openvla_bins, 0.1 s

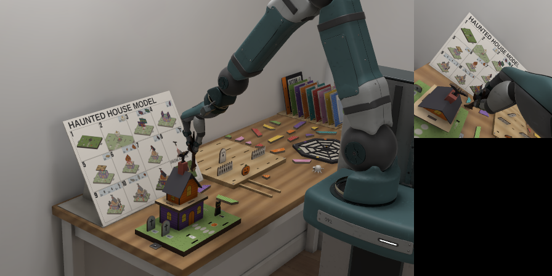R -38 22 1675, -5 93 36, -71 -29 64, 0, tips 15 37 124, 21 50 126, 5 53 124. Base. Camera 1620, 3 -94 -35

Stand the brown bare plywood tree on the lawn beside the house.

130 141 137 126 132 131 0 128 128 128 128 128 128 128 128 128 128 128 128
